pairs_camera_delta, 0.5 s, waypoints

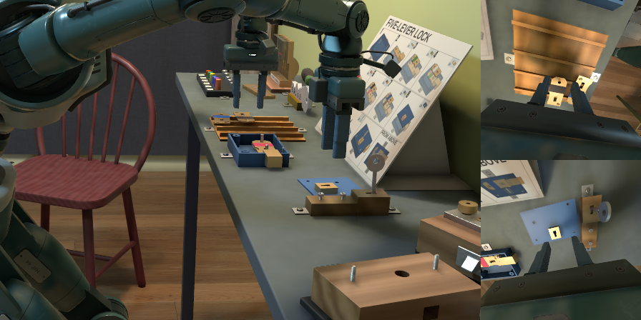R 153 -22 1312, -5 96 29, 25 29 -92, 42. L 17 -124 1718, -5 96 28, -99 -1 -16, 41. Base. Camera 438, 5 -96 -29

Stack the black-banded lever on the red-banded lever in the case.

R: position x=+0 y=-1 z=+0 rotation rx=-0.1 ry=+0.1 rz=-0.2 | L: position x=-5 y=+7 z=+25 rotation rx=+0.5 ry=-0.5 rz=+0.0 | base forward=-1 left=+0 turn_left=+0.0
